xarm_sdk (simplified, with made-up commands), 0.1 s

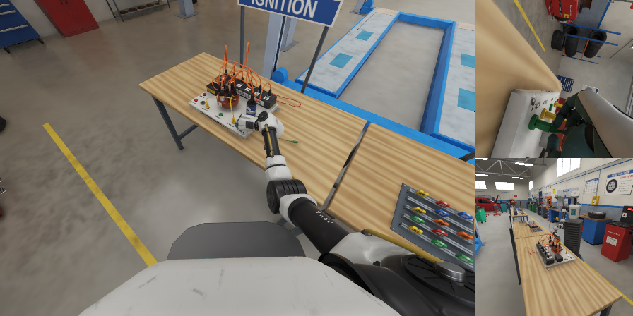R 702 -51 67, 87 6 -49, -7 100 0, 3, tips 17 34 105, 18 60 107, 7 43 70, -10 41 61, -21 39 55. Base. Head -1 55. Camera 75 -3 663, 55 -1 -83, -2 -100 0
arm.set_servo_cartesian([701.8, -50.6, 66.5, 179.6, 60.6, -176.2])
arm.set_gripper_position(23)
arm.move_thumb(17.3, 34.0, 104.9)
arm.move_index(18.2, 60.2, 106.6)
arm.move_middle(6.8, 42.9, 69.8)
arm.move_ring(-9.8, 40.7, 61.2)
arm.move_little(-21.5, 39.3, 55.3)
base.move(0.0, 0.0, 0.0)
head.move(-1.2, 55.1)

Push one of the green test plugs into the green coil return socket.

arm.set_servo_cartesian([703.8, -50.2, 68.3, 179.8, 60.9, -176.0])
arm.set_gripper_position(131)
arm.move_thumb(17.2, 26.4, 107.0)
arm.move_index(16.6, 68.0, 107.5)
arm.move_middle(6.2, 43.5, 72.8)
arm.move_ring(-9.8, 40.2, 65.6)
arm.move_little(-21.0, 38.8, 59.1)
